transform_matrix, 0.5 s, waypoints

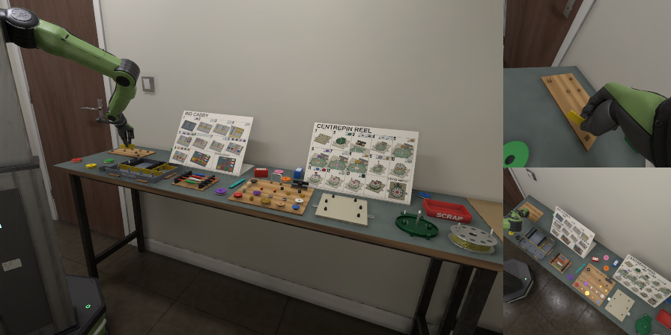R 300 -510 79, 1 -9 -100, 83 -56 6, 0, tips 15 40 124, 24 54 125, 7 53 126, -10 43 56. Base. Camera -1248 -171 455, 75 -58 -32, -61 -79 3
matrix: 0.564 0.826 0.013 0.300 0.823 -0.561 -0.088 -0.510 -0.065 0.060 -0.996 0.079; gripper: 0.000; thumb: 0.015 0.040 0.124; index: 0.024 0.054 0.125; middle: 0.007 0.053 0.126; ring: -0.010 0.043 0.056
base: 0.000 0.000 0.000

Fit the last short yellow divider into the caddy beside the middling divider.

matrix: 0.564 0.825 0.016 0.299 0.823 -0.561 -0.089 -0.509 -0.064 0.063 -0.996 0.080; thumb: 0.016 0.051 0.121; index: 0.023 0.050 0.123; middle: 0.006 0.047 0.123
base: -0.092 -0.002 0.036
